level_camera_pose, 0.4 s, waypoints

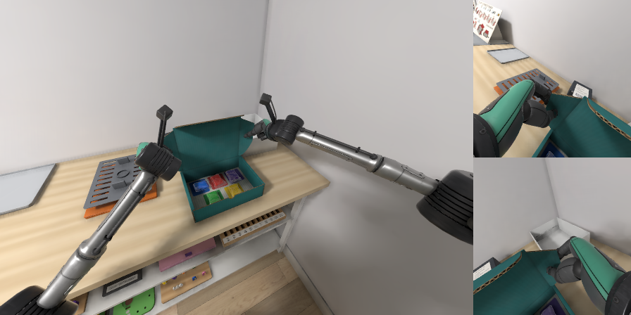R 46 304 545, -70 61 36, 45 -1 89, 0, tips 12 41 124, 19 51 125, 7 55 126, -10 42 56, -22 42 51. L -220 299 415, 14 61 78, 98 1 -18, 0, tips 13 -40 123, 25 -49 124, 7 -56 126, -10 -43 56, -22 -42 51. Base. Head -6 30. Camera 480, 1 61 79, 100 -1 0
R511576386430561536545499589000t500500500i500500500m500500500r500500500l500500500 L445575354514561578598501482000t500500500i500500500m500500500r500500500l500500500 B500500500 E500500

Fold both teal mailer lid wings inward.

R511576383441560554567499575000t508534482i500483492m497480488r500499501 L448575352491560580600501510000t508471485i495512495m497521487l501502501 E504500
